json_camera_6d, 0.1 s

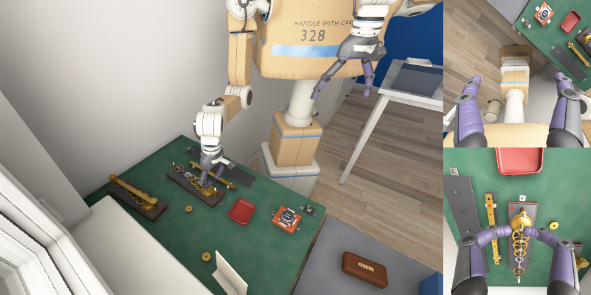R -28 118 707, 2 77 64, -62 51 -60, 17, tips 0 -17 130, 0 17 131. L 333 -151 570, 3 77 64, -100 5 -2, 126, tips 0 75 146, 0 -74 147. Base. Camera 1448, -2 -77 -64
{"right": {"position": [-0.028, 0.118, 0.707], "rotation": [0.783, 0.385, -0.489, -0.622, 0.506, -0.598], "gripper": 0.017, "thumb": [0.000, -0.017, 0.130], "index": [0.000, 0.017, 0.131]}, "left": {"position": [0.333, -0.151, 0.570], "rotation": [0.052, 0.641, -0.766, -0.998, 0.053, -0.024], "gripper": 0.126, "thumb": [0.000, 0.075, 0.146], "index": [0.000, -0.074, 0.147]}, "base": [0.000, 0.000, 0.000]}

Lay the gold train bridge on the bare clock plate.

{"right": {"position": [-0.033, 0.095, 0.734], "rotation": [0.786, 0.385, -0.484, -0.618, 0.492, -0.613], "gripper": 0.017, "thumb": [0.000, -0.017, 0.130], "index": [0.000, 0.016, 0.130]}, "left": {"position": [0.332, -0.151, 0.570], "rotation": [0.052, 0.640, -0.767, -0.998, 0.053, -0.023], "gripper": 0.126, "thumb": [0.000, 0.075, 0.146], "index": [0.000, -0.074, 0.147]}, "base": [0.000, 0.000, 0.000]}
